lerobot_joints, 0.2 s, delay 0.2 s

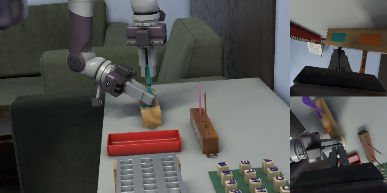R joints -13 38 40 82 0 20 130, 436 -105 141, 0 0 -100, 89 -46 0, 11. L joints -38 67 52 67 1 -71 0, 437 -105 69, 72 -55 -43, 61 79 0, 9. Torso joints 821. Base. Camera 165 -1286 466, 20 93 -31, 97 -23 -6
{"right_j1.pos": -12.7, "right_j2.pos": 38.0, "right_j3.pos": 40.2, "right_j4.pos": 82.1, "right_j5.pos": 0.2, "right_j6.pos": 19.9, "right_j7.pos": 130.0, "right_grip.pos": 12, "left_j1.pos": -38.3, "left_j2.pos": 67.2, "left_j3.pos": 52.2, "left_j4.pos": 66.5, "left_j5.pos": 0.6, "left_j6.pos": -70.7, "left_j7.pos": 0.0, "left_grip.pos": 9, "t1.pos": 821.3, "forward.pos": 0.0, "left.pos": 0.0, "turn_left.pos": 0.0}

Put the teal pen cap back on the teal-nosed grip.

{"right_j1.pos": -12.7, "right_j2.pos": 39.0, "right_j3.pos": 40.6, "right_j4.pos": 81.5, "right_j5.pos": 0.0, "right_j6.pos": 18.7, "right_j7.pos": 150.8, "right_grip.pos": 0, "left_j1.pos": -38.3, "left_j2.pos": 67.2, "left_j3.pos": 52.2, "left_j4.pos": 66.6, "left_j5.pos": 0.5, "left_j6.pos": -70.7, "left_j7.pos": 0.2, "left_grip.pos": 0, "t1.pos": 821.3, "forward.pos": 0.0, "left.pos": 0.0, "turn_left.pos": 0.0}
